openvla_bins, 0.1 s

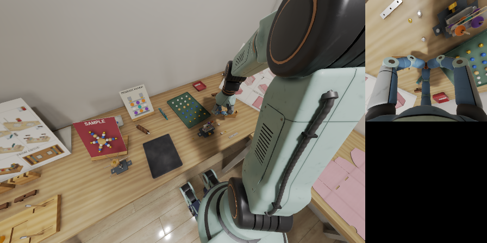R 206 -48 673, 0 57 82, -85 -43 30, 7, tips 0 -11 131, 9 6 132, -11 5 131. Base. Head -28 55. Camera 605, 0 -57 -82

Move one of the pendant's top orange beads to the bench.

128 134 138 128 128 128 0 128 128 128 128 128 128 128 128 128 128 128 128 128 128
